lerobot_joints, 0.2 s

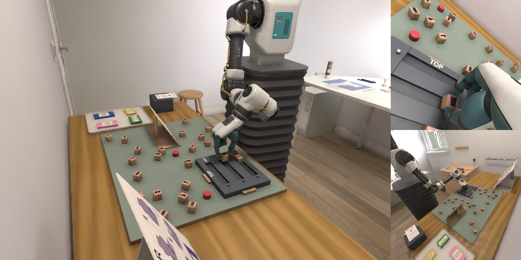R joints 12 8 89 -29 -98 81, 423 -391 67, 0 0 -100, 4 -100 0, 10, tips 15 29 124, 16 63 125, 7 44 63, -10 43 56, -22 42 51. Torso joints 436. Base. Camera 1138 -700 534, -86 25 -44, 27 96 2
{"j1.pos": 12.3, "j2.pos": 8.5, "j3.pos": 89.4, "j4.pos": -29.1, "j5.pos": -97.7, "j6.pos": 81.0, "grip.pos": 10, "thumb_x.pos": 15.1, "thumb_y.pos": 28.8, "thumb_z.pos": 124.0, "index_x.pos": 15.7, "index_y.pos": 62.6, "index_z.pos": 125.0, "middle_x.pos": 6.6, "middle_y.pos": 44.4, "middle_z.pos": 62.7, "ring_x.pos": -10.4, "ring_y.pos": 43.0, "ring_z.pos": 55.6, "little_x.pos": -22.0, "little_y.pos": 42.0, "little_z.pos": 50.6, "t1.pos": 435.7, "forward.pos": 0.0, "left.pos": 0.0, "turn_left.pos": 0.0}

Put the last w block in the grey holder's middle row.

{"j1.pos": 12.9, "j2.pos": 8.4, "j3.pos": 88.4, "j4.pos": -29.3, "j5.pos": -98.9, "j6.pos": 83.0, "grip.pos": 0, "thumb_x.pos": 15.4, "thumb_y.pos": 41.7, "thumb_z.pos": 120.7, "index_x.pos": 17.6, "index_y.pos": 49.5, "index_z.pos": 120.9, "middle_x.pos": 6.6, "middle_y.pos": 44.5, "middle_z.pos": 62.7, "ring_x.pos": -10.6, "ring_y.pos": 43.3, "ring_z.pos": 55.5, "little_x.pos": -21.6, "little_y.pos": 42.0, "little_z.pos": 50.5, "t1.pos": 435.7, "forward.pos": 0.0, "left.pos": 0.0, "turn_left.pos": 0.0}
